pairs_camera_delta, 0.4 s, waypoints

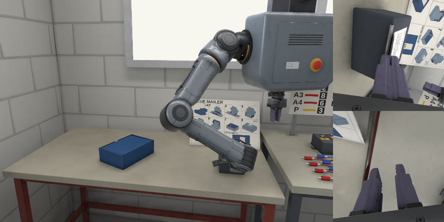R 625 47 1416, 0 97 25, 97 -6 24, 23. L 311 226 1134, 15 17 97, 7 -99 16, 1. Base. Camera 599, 0 -97 -26

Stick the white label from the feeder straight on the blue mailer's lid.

R: position x=+0 y=+0 z=+0 | L: position x=-4 y=-43 z=-32 rotation rx=-0.8 ry=+0.0 rz=+0.2 grip=-1 | base forward=+0 left=+0 turn_left=+0.0
